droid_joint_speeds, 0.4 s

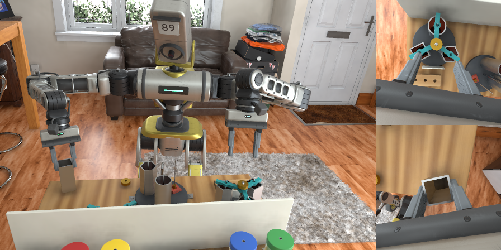R joints 80 80 -71 116 -91 81 11, 421 -333 94, 29 14 -95, 43 -90 0, 42. L joints 102 46 -75 100 -93 99 51, 496 210 217, 34 -1 -94, -3 -100 0, 60. Torso joints 297. Base. Camera 1234 11 675, -89 4 -45, 2 100 6

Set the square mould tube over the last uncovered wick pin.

[0.27, -0.25, 0.23, 0.04, 0.19, 0.45, 0.26, 0.71, 0.00, 0.00, 0.00, 0.00, 0.00, 0.00, 0.00, 0.46, 0.000, 0.000, 0.000, 0.000]
